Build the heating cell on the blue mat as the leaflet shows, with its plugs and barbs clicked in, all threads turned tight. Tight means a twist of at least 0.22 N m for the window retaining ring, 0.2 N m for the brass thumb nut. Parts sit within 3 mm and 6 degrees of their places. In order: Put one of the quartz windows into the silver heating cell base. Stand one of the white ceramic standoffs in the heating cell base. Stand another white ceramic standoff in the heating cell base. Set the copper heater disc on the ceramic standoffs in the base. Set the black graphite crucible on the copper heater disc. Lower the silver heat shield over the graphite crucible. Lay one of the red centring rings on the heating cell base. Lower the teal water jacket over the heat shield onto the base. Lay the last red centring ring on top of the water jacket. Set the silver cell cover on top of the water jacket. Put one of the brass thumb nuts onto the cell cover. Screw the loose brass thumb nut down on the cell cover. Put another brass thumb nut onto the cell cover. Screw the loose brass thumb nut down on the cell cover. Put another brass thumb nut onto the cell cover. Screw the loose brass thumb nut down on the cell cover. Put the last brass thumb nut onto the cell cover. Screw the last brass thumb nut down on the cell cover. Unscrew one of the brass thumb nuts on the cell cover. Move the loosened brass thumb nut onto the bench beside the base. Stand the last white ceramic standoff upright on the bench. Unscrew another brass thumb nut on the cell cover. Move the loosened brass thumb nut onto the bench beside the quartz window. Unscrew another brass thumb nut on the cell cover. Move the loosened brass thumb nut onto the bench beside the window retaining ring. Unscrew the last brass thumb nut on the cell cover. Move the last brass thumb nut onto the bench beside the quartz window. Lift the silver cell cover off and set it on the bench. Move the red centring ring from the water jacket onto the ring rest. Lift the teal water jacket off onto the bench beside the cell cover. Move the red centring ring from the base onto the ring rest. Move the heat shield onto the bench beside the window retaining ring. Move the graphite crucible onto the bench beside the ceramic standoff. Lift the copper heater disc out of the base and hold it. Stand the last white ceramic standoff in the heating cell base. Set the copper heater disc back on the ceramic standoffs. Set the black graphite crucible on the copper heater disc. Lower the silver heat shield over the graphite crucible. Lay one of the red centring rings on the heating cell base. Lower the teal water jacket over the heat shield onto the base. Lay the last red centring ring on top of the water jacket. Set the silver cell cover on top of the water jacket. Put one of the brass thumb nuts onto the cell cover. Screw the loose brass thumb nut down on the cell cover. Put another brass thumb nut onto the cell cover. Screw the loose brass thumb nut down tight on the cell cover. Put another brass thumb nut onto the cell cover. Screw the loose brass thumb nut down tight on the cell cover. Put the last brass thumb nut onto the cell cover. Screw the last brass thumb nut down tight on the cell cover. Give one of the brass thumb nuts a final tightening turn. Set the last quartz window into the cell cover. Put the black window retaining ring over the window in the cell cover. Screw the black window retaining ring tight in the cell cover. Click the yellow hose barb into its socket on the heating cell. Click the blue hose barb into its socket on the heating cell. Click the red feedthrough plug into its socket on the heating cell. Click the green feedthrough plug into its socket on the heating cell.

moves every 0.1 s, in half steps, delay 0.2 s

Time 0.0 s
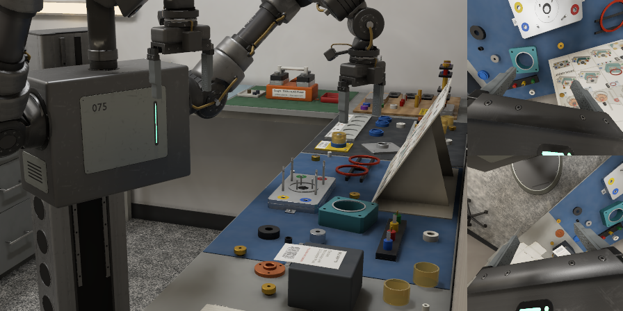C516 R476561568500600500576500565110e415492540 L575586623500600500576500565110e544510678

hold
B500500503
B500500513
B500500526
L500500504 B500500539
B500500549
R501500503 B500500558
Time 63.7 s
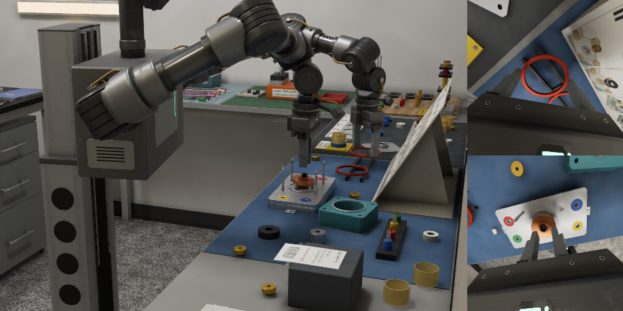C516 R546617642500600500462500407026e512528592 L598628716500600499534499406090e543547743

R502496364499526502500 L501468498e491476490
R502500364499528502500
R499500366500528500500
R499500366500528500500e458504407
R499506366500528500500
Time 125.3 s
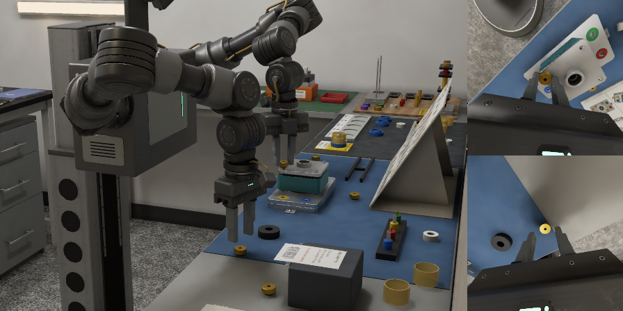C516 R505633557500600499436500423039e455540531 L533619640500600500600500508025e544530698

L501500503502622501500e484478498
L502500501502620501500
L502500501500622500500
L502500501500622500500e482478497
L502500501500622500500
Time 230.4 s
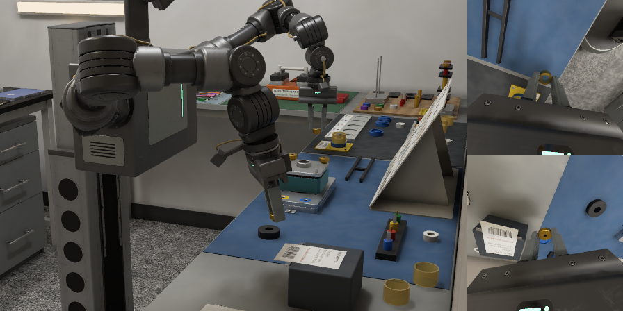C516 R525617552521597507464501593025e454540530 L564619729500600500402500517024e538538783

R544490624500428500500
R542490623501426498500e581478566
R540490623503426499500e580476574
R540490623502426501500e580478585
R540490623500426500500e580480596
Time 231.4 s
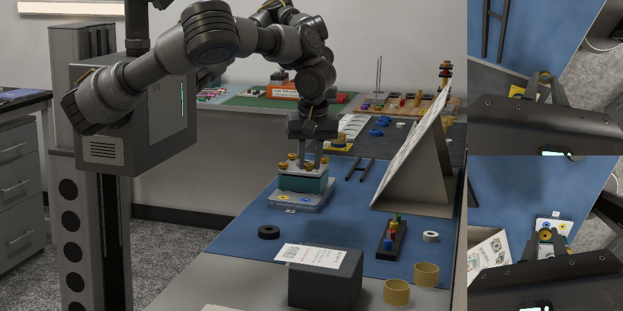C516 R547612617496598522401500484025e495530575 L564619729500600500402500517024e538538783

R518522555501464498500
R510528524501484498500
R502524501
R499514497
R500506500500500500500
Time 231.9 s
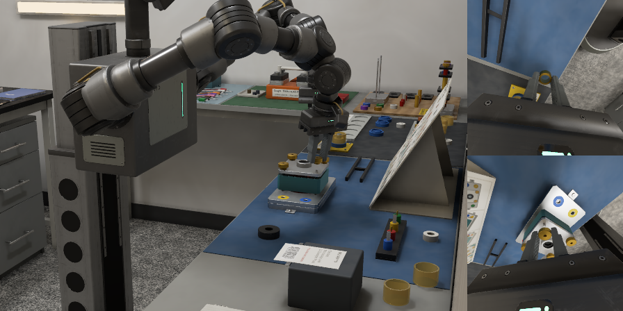C516 R552616633489598519413500451025e502533591 L564619729500600500402500517024e538538783

hold
R500500500
hold
hold
hold
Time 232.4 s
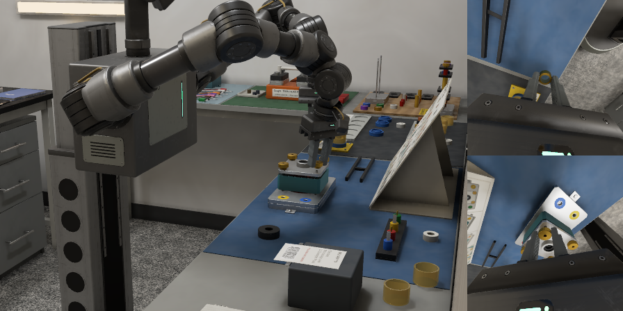C516 R552617633489598519413500450025e502533591 L564619729500600500402500517024e538538783

hold
hold
R496500498
R496502498
R498506499
R500510500
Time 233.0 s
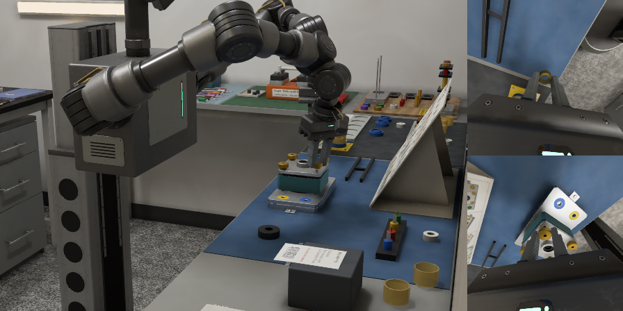C516 R552618633489598519413500451025e502533591 L564619729500600500402500517024e538538783

R500512500
R498508499
R500500500
R498500499
hold
hold
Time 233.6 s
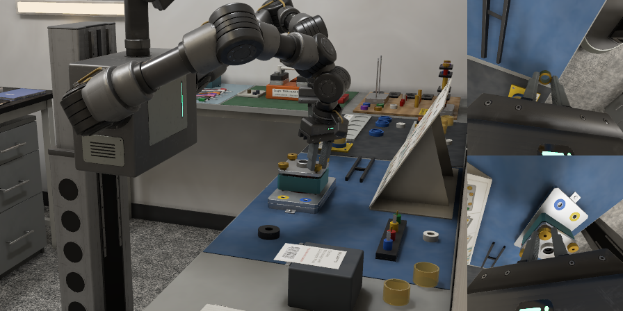C516 R552619633489598519413500451025e503534590 L564619729500600500402500517024e538538783

hold
hold
R498500499500500500510
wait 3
R500500500500498500500
R500498500500484500500
R498498499498468499500
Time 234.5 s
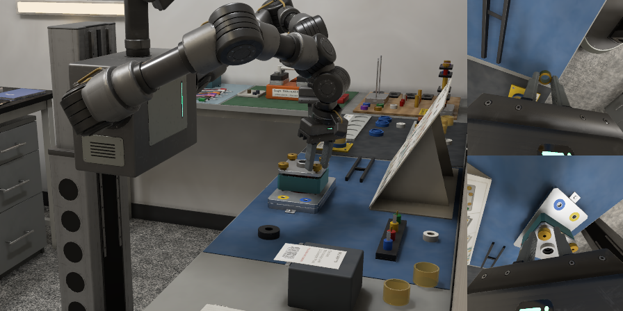C516 R552619633489598519413500450035e503534590 L564619729500600500402500517024e538538783

R498500499497446497500
R496500498497430497500
R497500497498418495500
R500498496498416495500
R498500495498414495500e501494539
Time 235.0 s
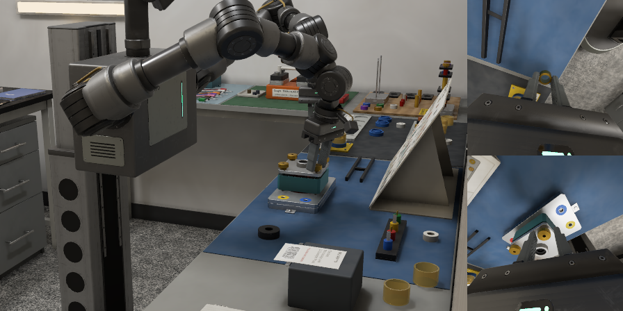C516 R551619633484598511442500418035e502530601 L564619729500600500402500517024e538538783

R499500497499414493500e505502526
R501500498500414494500e502504516
R501500498500414494500e499500513
R501500498500414494500e498498504
R501498498502414494500e496494498
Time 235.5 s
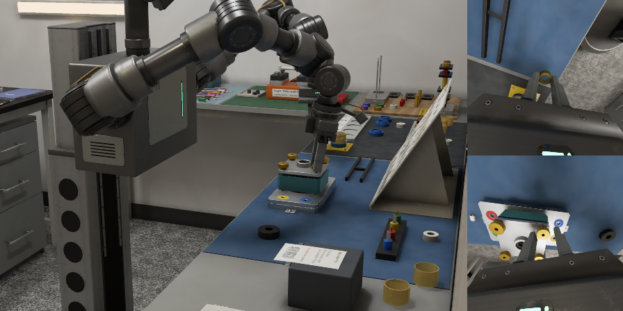C516 R552619632486599498517501401035e503530608 L564619729500600500402500517024e538538783

R501498498504416495500
R503500499504414495500e494490493
R502500501504414495500e496494488
R501500503505414498500
R502498501505416498500e493492484
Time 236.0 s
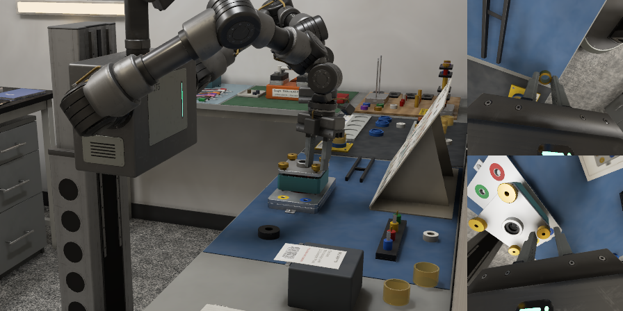C516 R552619632495600493582500443035e501527606 L564619729500600500402500517024e538538783

R499500502507414499500
R499500502506414500500
R499500502506416500500e496496488
R499500502506422502500
R499502502506430502500
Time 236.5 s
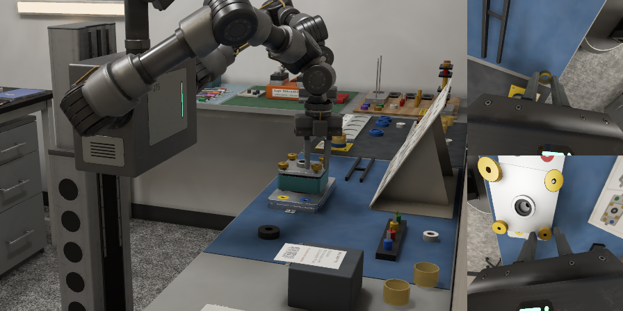C516 R552619632501600496599500517035e499525603 L564619729500600500402500517024e538538783

R499502502504444502500
R499502502502458501487
R500502500502476501500
R498500499
hold
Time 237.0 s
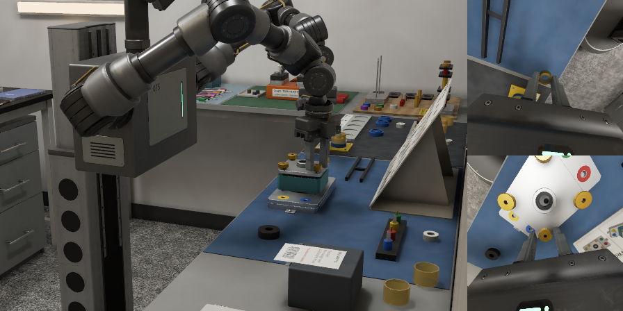C516 R552620633500600500577500564035e499524603 L564619729500600500402500517024e538538783

hold
hold
R498500499500548500495
R498500499500598500500
R498500499500620500500
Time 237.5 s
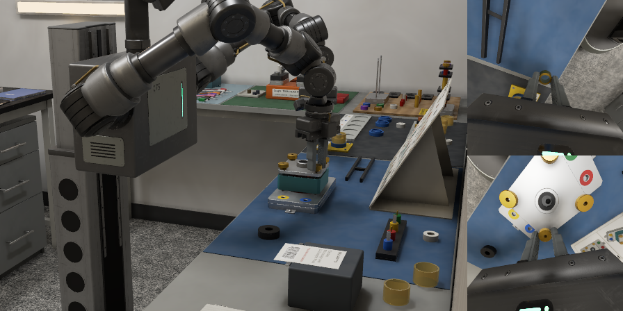C516 R552620633500600500583500556025e499525602 L564619729500600500402500517024e538538783

R498500499500622500500
R498500499499622502500
R498500499499622502500
R498498499500620500500
R498498499500622500500
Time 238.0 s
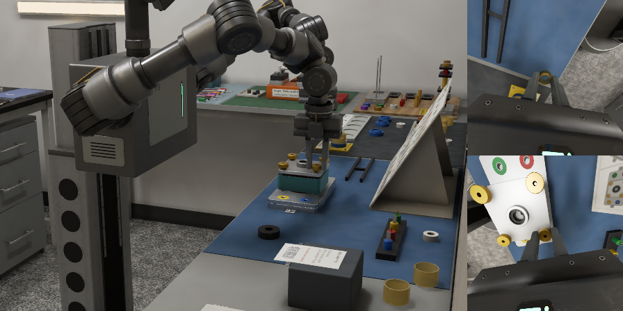C516 R552620633500600500587500451025e502531597 L564619729500600500402500517024e538538783

R498498499500622500500e509520489
R500498500500620500500e506510496
R500500500500622500500e500500500
R500498500500622500500e497496501
R500498500500622500500e500500500
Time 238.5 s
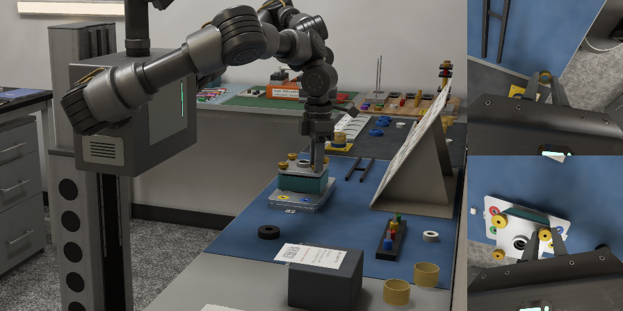C516 R552620633500600500496500400025e504535595 L564619729500600500402500517024e538538783

R500498500500620500500e500500500
R501498498500620500500e499498502
R499498497500620500500e499498502
R499498497499620502500e499496502
R499498497499620502500e501500503
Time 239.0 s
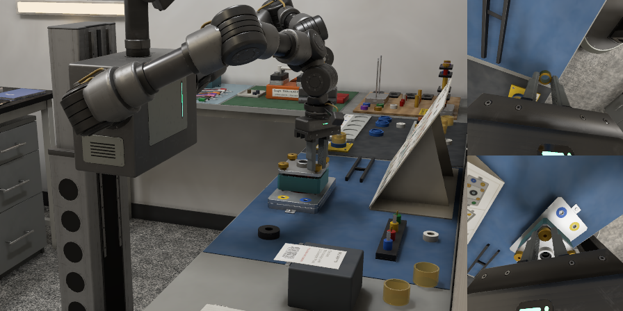C516 R552620633500600500409500459025e504535595 L564619729500600500402500517024e538538783

R499498497500622500500e502502501
R499498497500622500500e499498502
R498498499499622502500e498496504
R498498499499620502500e501500503
R498498499499622502500e499498502
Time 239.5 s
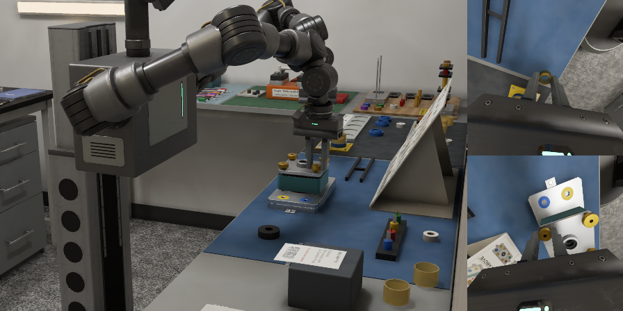C516 R552620633500600500422500562025e504535595 L564619729500600500402500517024e538538783

R498498499500614500500
R498498499500576500500e502504496
R498498499500532500510
hold
R498498499500488500500
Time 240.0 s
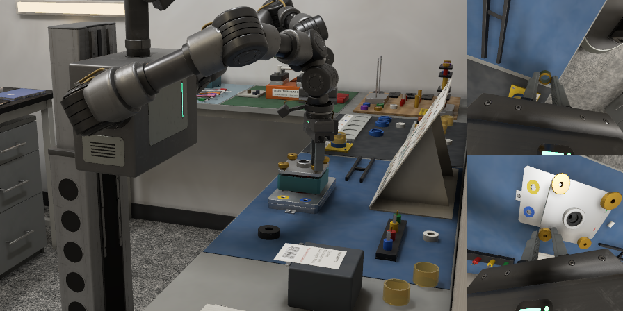C516 R552620633500600500489500599025e504536594 L564619729500600500402500517024e538538783

R498498499500446500500
R498500499500404500500
R500500500500380500500e489474515
R500500500500378500500
R500498500500378500500
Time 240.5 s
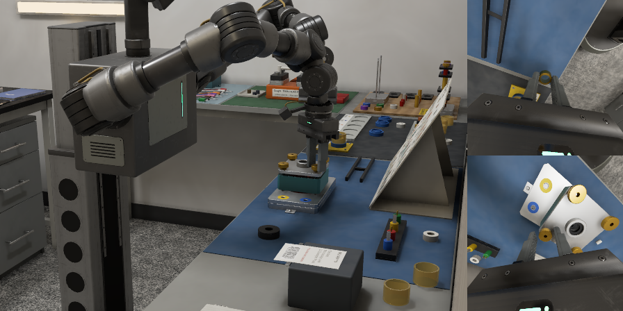C516 R552620633500600500436500577035e503533596 L564619729500600500402500517024e538538783

R498500499500378500500e485472520
R498500499500376500500
R500498500500376500500
R500498500500378500500e494488508
R500500500502376501500e500498500
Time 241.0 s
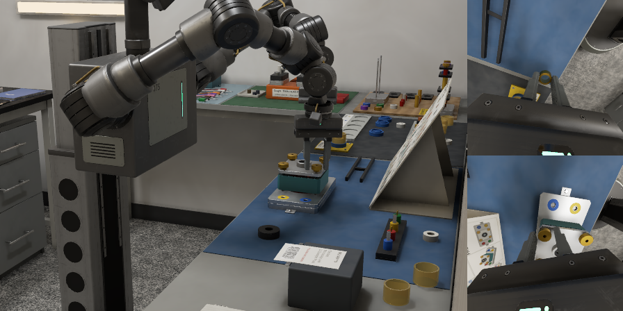C516 R552620633500600500403500476035e500526601 L564619729500600500402500517024e538538783

R500500500502376501500e500502496
R500500500501378498500e499502497
R500500500501378498500e497498501
R498500499500378500500e499498502
R500500500500376500500e501500498
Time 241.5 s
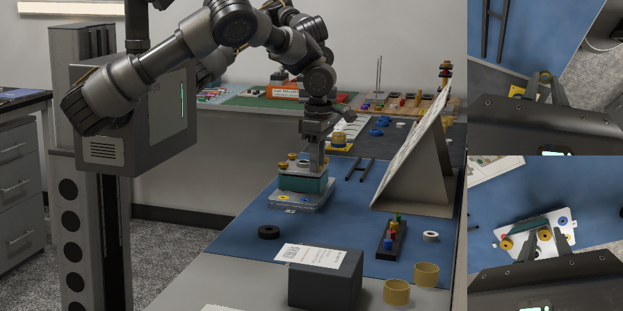C516 R552620633500600500479500402035e499526601 L564619729500600500402500517024e538538783

R500500500500376500500e501500498
R500500500500378500500e501502498
R500500500500378500500
R500498500502378501500e498498499
R498498499502378501500e500502494
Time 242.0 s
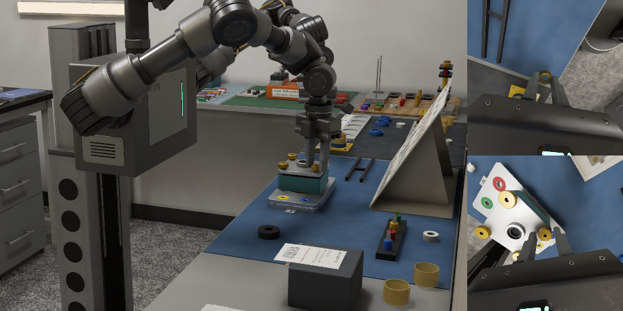C516 R552620633500600500579500439035e499525602 L564619729500600500402500517024e538538783

R499500497501378498500e500502494
R500500500501378498500e500500500
R499498502500376500500e499498502
R499500502500384500487
R500500500500424500500
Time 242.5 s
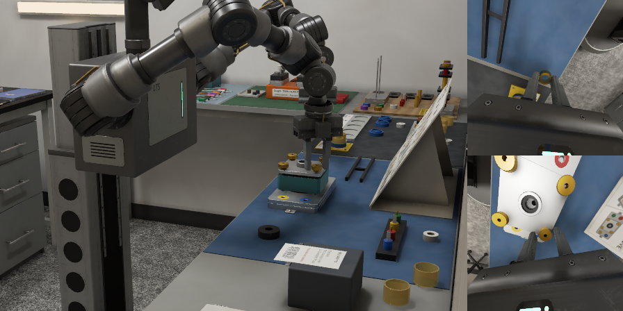C516 R552620633500600500590500544035e499525601 L564619729500600500402500517024e538538783

R501500498500468500500
hold
hold
R499500497500502500495
hold
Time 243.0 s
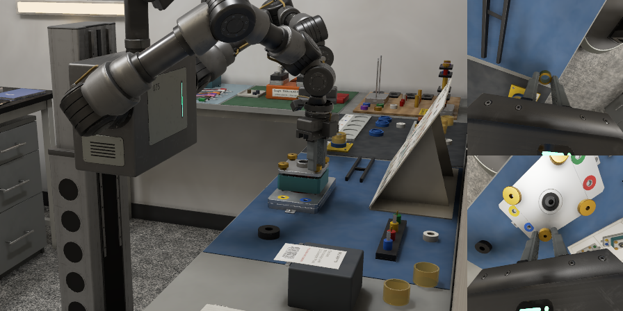C516 R552620633500600500569500572025e499524603 L564619729500600500402500517024e538538783

hold
R501500498500550500500
R501500498500600500500
R499500497500620500500
R499500497500622500500
R498500499500622500500
R498500499500622500500
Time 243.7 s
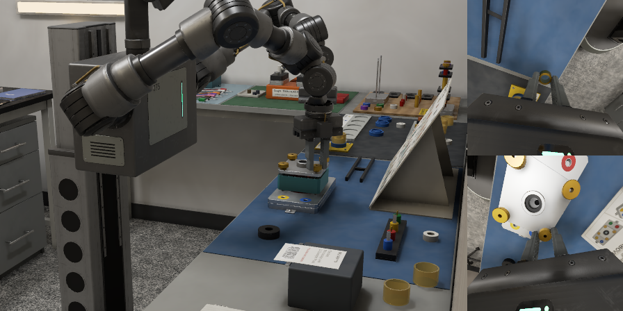C516 R552620633500600500599500512025e501528598 L564619729500600500402500517024e538538783

R500500500499622502500
R500500500499622502500
R500500500500622500500e506518490
R500500500501622498500e503508493
R500500500500624500500e499500497
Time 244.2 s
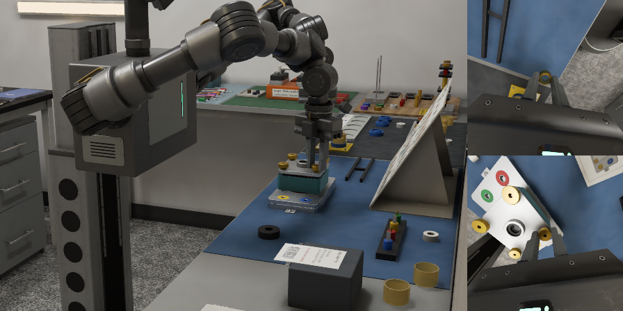C516 R552620633500600500555500416025e504535595 L564619729500600500402500517024e538538783

R500500500500622500500e499498502
R500500500500622500500e500500500
R500500500500622500500e500500500
R498500499500622500500e500500500
R498500499499622502500e502502501
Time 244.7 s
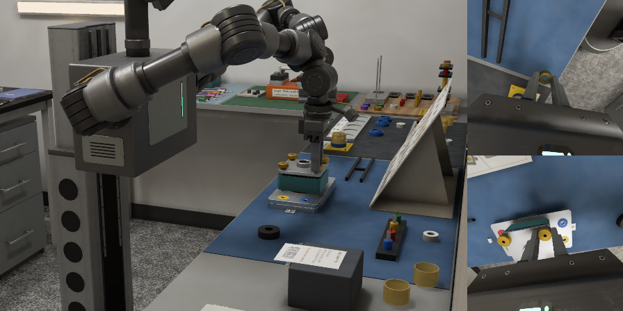C516 R552620633500600500448500414025e504535595 L564619729500600500402500517024e538538783

R499500497499624502500e501500503
R499500497500622500500e502502501
R498500499500624500500e502502501
R498500499499622502500e500498504
R498500499499624502500e498496504
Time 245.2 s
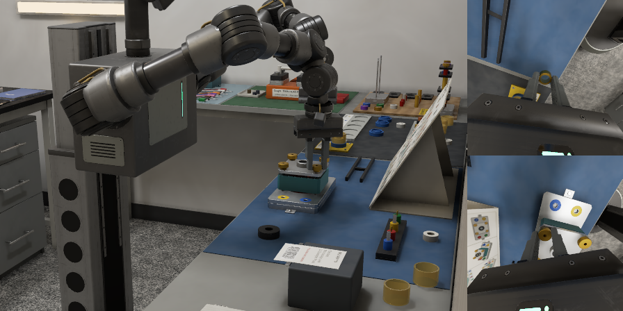C516 R552620633500600500400500508025e504536594 L564619729500600500402500517024e538538783

R498500499499624502500e501500503
R498500499499622502500e499500502
R498500499499614502500
R498500499500574500500
R498500499500532500510
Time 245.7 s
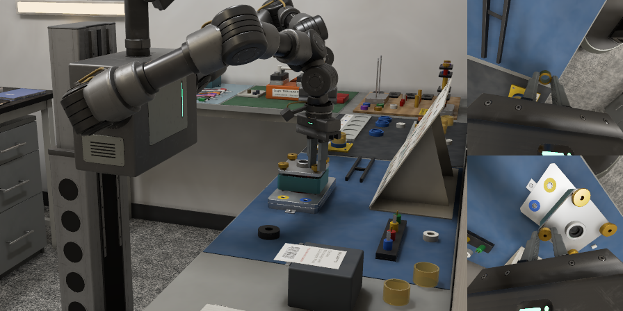C516 R552620633500600500464500593025e504536595 L564619729500600500402500517024e538538783

R498500499500506500500e498496499
R498500499500490500500e497492503
R500500500500448500500e493486506
R500500500500404500500
R500498500500380500500
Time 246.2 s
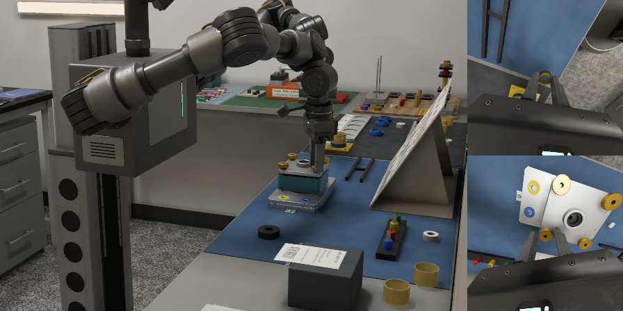C516 R552620633500600500480500598035e504535595 L564619729500600500402500517024e538538783

R498500499500378500500e488472514
R500498500502376501500
R500498500502378501500
R500500500500378500500e486474518
R500500500501378498500
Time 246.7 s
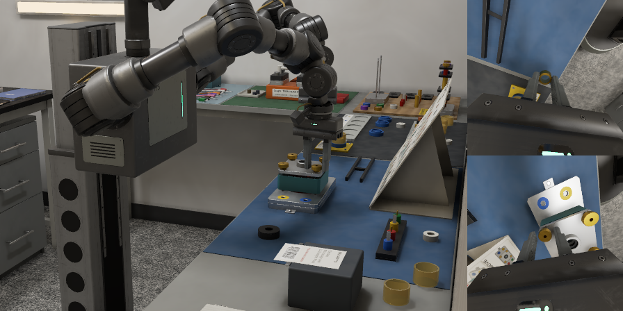C516 R552620633500600500404499528035e501529599 L564619729500600500402500517024e538538783

R500500500501378498500e492484510
R498500499500378500500e497496501
R498500499500378500500e501502498
R500500500500378500500e500500500
R500500500500376500500e500500500
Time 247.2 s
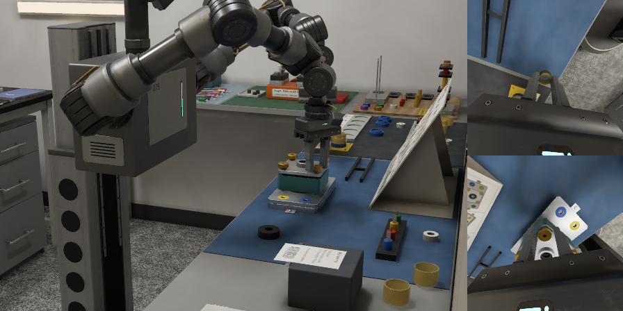C516 R552620633500600500432500427035e500526601 L564619729500600500402500517024e538538783

R500498500500378500500e500500500
R500500500502378501500e498500499
R500500500502378501500e499500497
R500500500501376498500e498498499
R500498500501378498500e498498499
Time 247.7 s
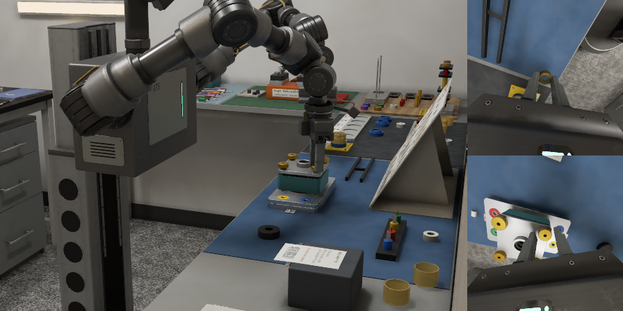C516 R552620633499600500536500407035e500526601 L564619729500600500402500517024e538538783

R498500499500378500500e501500498
R500500500500378500500e501500498
R500500500500376500500e500500500
R500500500500376500500e499500502
R500498500500376500500e499498502
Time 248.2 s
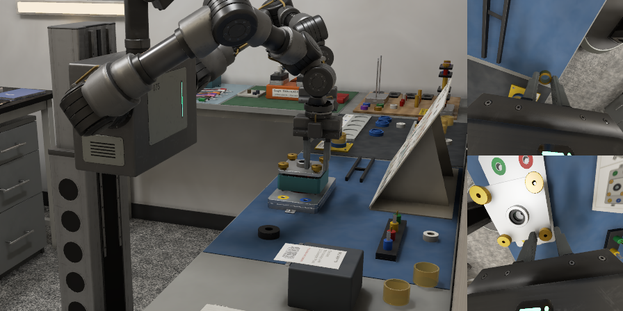C516 R552620633500600500600500491035e500526601 L564619729500600500402500517024e538538783

R500500500500386500487
R498500499500424500500
R498500499500468500500
hold
hold
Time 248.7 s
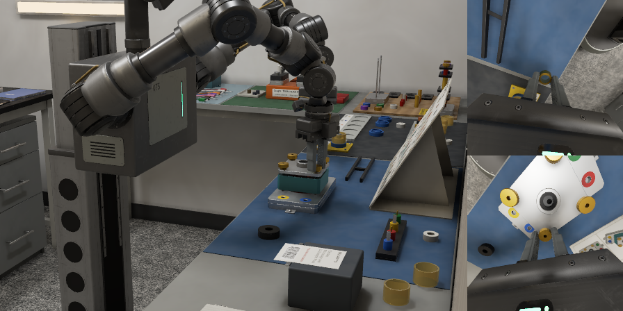C516 R552620633500600500569500572025e499524603 L564619729500600500402500517024e538538783

R498498499500500500495
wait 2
R498498499500550500500
R498500499500600500500
R498500499500620500500
R498500499500622500500
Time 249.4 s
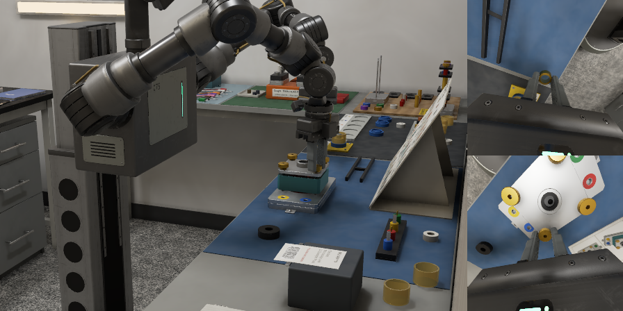C516 R552620633500600500583500555025e500526601 L564619729500600500402500517024e538538783

R498500499502622501500
R498500499502624501500
R498500499500622500500
R498500499499624502500
R498500499499624502500e507516494
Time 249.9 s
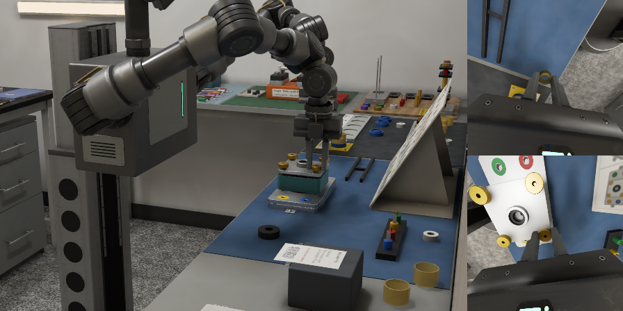C516 R552620633500600500587500450025e503533596 L564619729500600500402500517024e538538783

R498500499500622500500e502506496
R498500499500622500500e501502498
R498500499500622500500e500500500
R498500499499622502500e500502500
R498500499499622502500e499500502
